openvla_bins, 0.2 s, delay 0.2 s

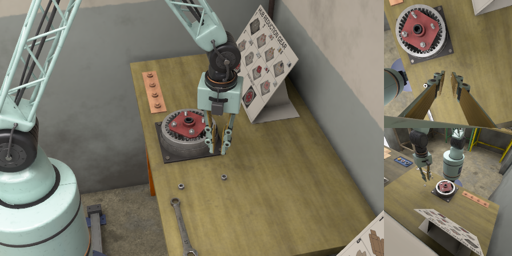R 81 53 1504, 0 75 66, 98 13 -15, 22. Camera 1938, -1 -76 -65

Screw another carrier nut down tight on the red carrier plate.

130 143 137 128 115 118 32
